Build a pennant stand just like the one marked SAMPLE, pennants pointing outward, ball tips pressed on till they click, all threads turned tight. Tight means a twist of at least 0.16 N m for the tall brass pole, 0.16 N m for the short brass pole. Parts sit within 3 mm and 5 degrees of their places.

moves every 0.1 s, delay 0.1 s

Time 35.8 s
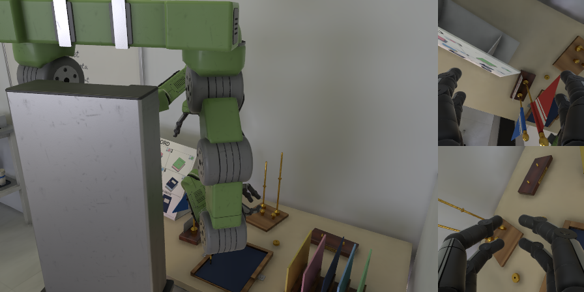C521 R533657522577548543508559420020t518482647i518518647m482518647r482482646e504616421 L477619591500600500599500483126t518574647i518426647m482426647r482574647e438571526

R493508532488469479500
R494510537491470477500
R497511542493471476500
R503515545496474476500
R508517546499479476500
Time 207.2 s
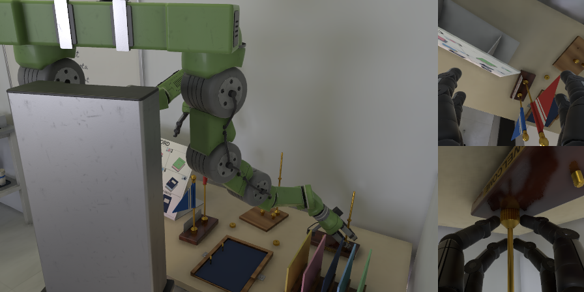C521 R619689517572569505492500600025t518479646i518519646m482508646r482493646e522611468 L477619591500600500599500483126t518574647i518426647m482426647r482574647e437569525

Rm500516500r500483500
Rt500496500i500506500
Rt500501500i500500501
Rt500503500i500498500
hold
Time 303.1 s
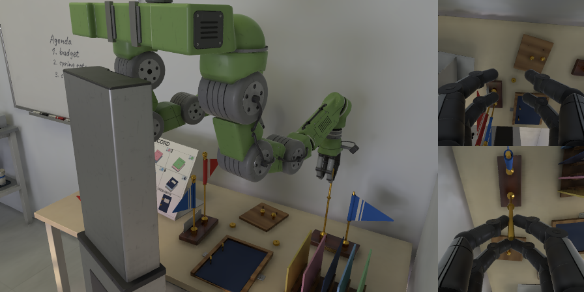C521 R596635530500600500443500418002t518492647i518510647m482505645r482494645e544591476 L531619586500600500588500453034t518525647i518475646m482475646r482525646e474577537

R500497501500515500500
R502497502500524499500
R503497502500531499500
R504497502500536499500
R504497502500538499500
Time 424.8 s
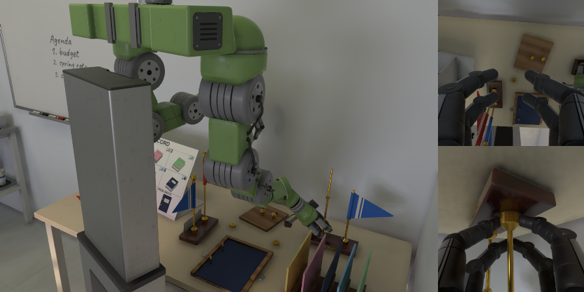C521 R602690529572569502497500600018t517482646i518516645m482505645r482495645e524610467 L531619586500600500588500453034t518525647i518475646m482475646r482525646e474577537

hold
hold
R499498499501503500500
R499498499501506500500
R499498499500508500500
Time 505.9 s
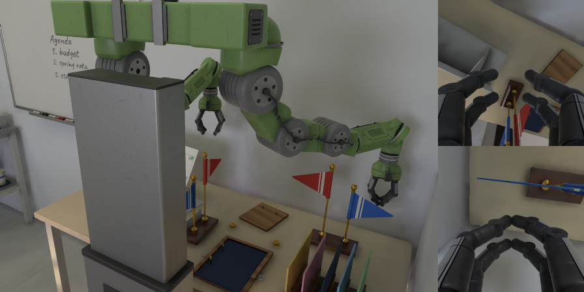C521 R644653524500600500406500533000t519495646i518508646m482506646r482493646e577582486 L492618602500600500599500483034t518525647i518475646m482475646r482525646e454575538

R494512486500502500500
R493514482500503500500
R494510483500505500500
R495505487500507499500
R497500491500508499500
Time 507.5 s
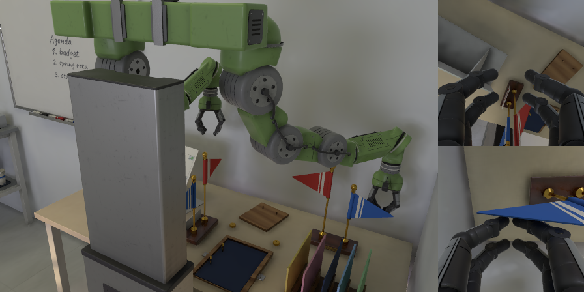C521 R643657516500600499412501548009t519487646i518513646m482512646r482488646e574587482 L492618602500600500599500483034t518525647i518475646m482475646r482525646e454575538

R509461500i500505500m500505500r500495500
R512459494
R515460490t500501500
R516462488i500499500m500499500r500501500
R515464489
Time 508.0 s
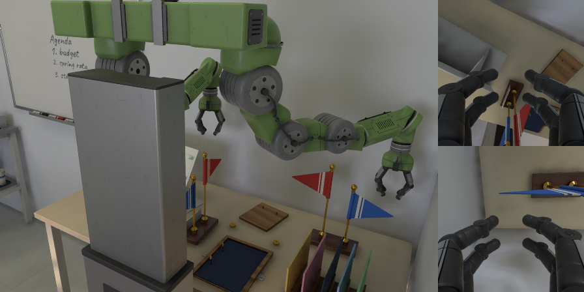C521 R649639516501600499412501548031t519477646i518523647m482524646r482476646e579576482 L492618602500600500599500483034t518525647i518475646m482475646r482525646e454575538

R511472492
R506482495m500499500
R501491497m500499500r500501500
R499496499
hold
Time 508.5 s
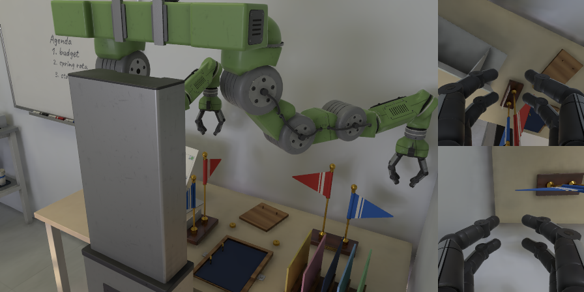C521 R655627513500600500412500548029t519478646i518522647m482523646r482477646e583568482 L492618602500600500599500483034t518525647i518475646m482475646r482525646e454575538

hold
R498499499 B499500500
B492500500
B478500500
B463500500
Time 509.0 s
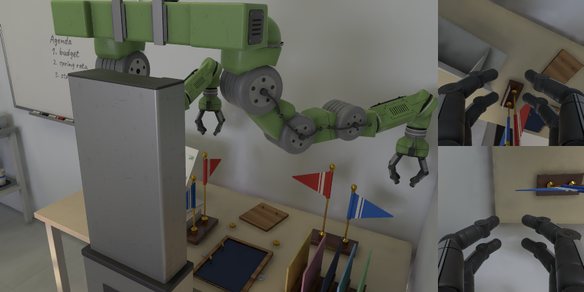C521 R655627512500600499412501548029t519478646i518522647m482522646r482478646e583568481 L492619602500600500599500483034t518525647i518475646m482475646r482525646e453575537

B450500500
B442500500
B440500500
B444500500
B452500500
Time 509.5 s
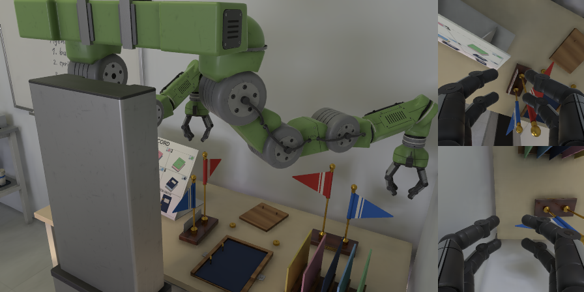C521 R641626489501600500412501548029t519478646i518522647m482522646r482478646e570568459 L479618579500600500599500483034t518525647i518475646m482475646r482525646e440575515

B465500500
B480500500
hold
hold
hold
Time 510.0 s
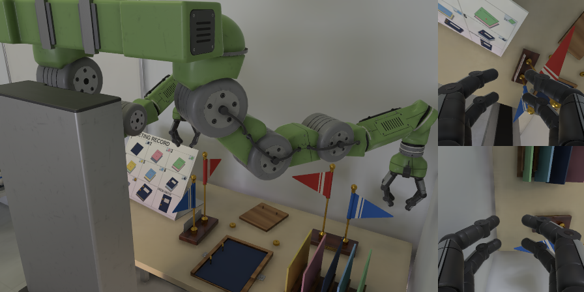C521 R633627476500600500412501548029t519478646i518522647m482522646r482478646e563567446 L471618565500600500599500483034t518525647i518475646m482475646r482525646e433576502

hold
hold
hold
hold
hold
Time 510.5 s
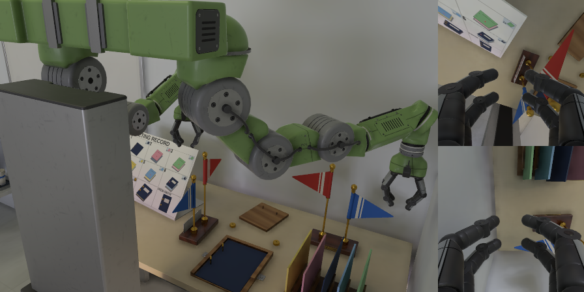C521 R634627477500600499412501548029t519478646i518522647m482522646r482478646e563568446 L471618566500600500599500483034t518525647i518475646m482475646r482525646e432575502

hold
hold
hold
hold
hold
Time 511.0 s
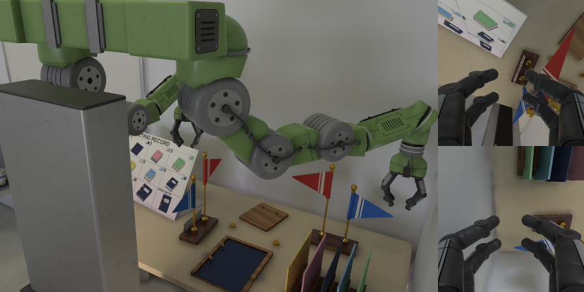C521 R634627477500600499412501548029t519478646i518522647m482522646r482478646e563568446 L472619567500600500599500483034t518525647i518475646m482475646r482525646e433575502

hold
hold
hold
hold
hold
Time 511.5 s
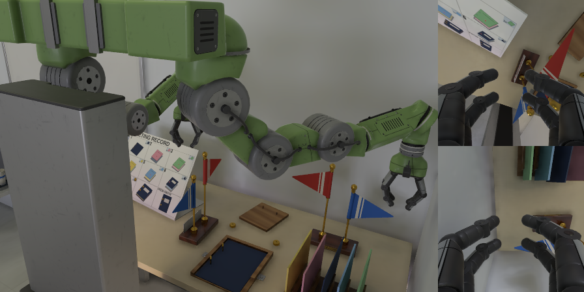C521 R634627477500600499412501548029t519478646i518522647m482522646r482478646e563568446 L471618566500600500599500483034t518525647i518475646m482475646r482525646e433575502

hold
hold
hold
hold
hold
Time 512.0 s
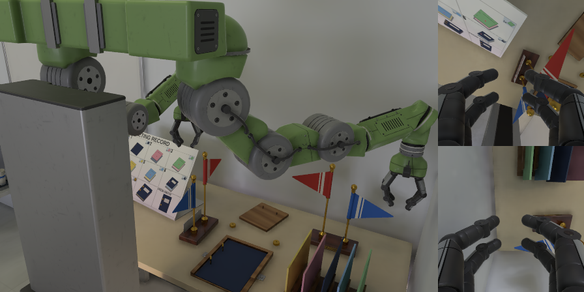C521 R634627477500600499412501548029t519478646i518522647m482522646r482478646e563568446 L471618566500600500599500483034t518525647i518475646m482475646r482525646e433575502

done
